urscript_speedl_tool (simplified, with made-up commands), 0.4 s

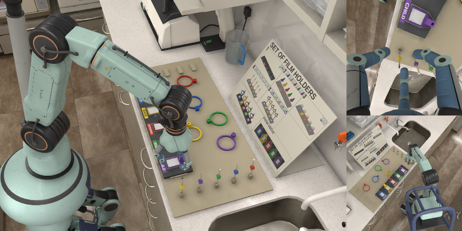R -1 934 670, 1 100 0, 99 -1 14, 47, tips 0 -38 147, 24 14 147, -25 14 147. Base. Camera 1086, -1 74 68, 100 1 0

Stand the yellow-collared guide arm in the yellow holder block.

speedl(in_tool([-0.071, 0.014, -0.003, 0.01, 0.00, 0.15]), a=5)
rq_move(205)
set_thumb([0.000, 0.013, -0.002])
set_index([-0.004, -0.002, -0.005])
set_middle([0.010, -0.006, -0.005])
set_base([0.000, 0.000, 0.000])
